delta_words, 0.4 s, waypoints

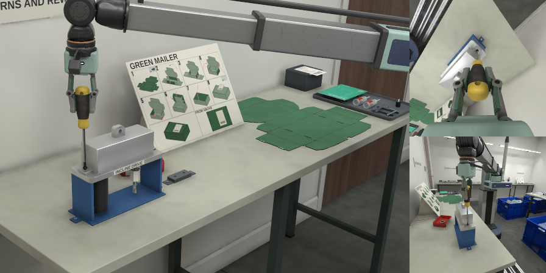R -262 507 1410, 0 100 0, -100 0 -6, 31. Camera 1581, 2 38 93, 100 -5 0

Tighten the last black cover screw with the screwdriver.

R right 2 down 3 cw 41 close 3
